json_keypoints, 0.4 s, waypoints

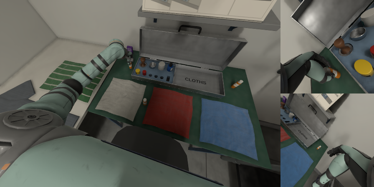R 298 -458 323, 0 0 -100, 100 0 0, 81, tips 13 -10 103, 18 89 104, 3 90 105. L 589 256 59, 0 0 -100, -100 0 0, 16, tips 13 -25 105, 18 -52 105, 3 -54 105. Base. Head 17 54. Camera 128 21 542, 44 17 -88, 29 -96 -4
{"right": {"points": [298.1, -458.7, 443.4, 247.4, -458.4, 323.6, 348.0, -458.4, 323.3], "thumb": [12.6, -10.3, 103.3], "index": [17.8, 89.0, 104.3], "middle": [3.4, 89.6, 105.3]}, "left": {"points": [589.7, 256.6, 179.3, 571.6, 256.4, 59.4, 607.3, 256.3, 59.3], "thumb": [13.0, -24.8, 104.5], "index": [18.1, -52.3, 104.8], "middle": [2.9, -53.9, 105.2]}, "base": [0.0, 0.0, 0.000], "head": [0.299, 0.950]}

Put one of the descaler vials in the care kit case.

{"right": {"points": [297.9, -458.6, 443.4, 247.4, -458.5, 323.5, 348.0, -458.4, 323.3]}, "left": {"points": [576.7, 248.6, 226.2, 565.8, 248.5, 106.2, 586.7, 248.4, 106.2], "thumb": [13.0, -31.7, 102.6], "index": [17.9, -49.0, 103.8], "middle": [3.3, -50.9, 104.2]}, "base": [0.2, -0.1, 0.000], "head": [0.297, 0.950]}
